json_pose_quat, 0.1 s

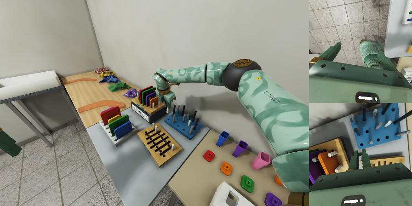R 621 -302 149, 9 -29 -95, -96 -30 0, 11. L 449 301 282, -1 1 -100, 0 -100 -1, 110. Base. Head -22 35. Camera 182 -33 530, 76 -31 -58, -38 -93 0
{"right": {"position": [0.621, -0.302, 0.149], "rotation": [0.092, 0.795, -0.586, 0.123], "gripper": 0.011}, "left": {"position": [0.449, 0.301, 0.282], "rotation": [0.003, -1.000, 0.000, 0.005], "gripper": 0.110}, "base": [0.000, 0.000, 0.000], "head": [-0.389, 0.615]}

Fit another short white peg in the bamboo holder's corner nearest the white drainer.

{"right": {"position": [0.619, -0.246, 0.149], "rotation": [0.089, 0.788, -0.598, 0.120], "gripper": 0.000}, "left": {"position": [0.449, 0.301, 0.283], "rotation": [0.002, -1.000, 0.000, 0.004]}, "head": [-0.391, 0.615]}
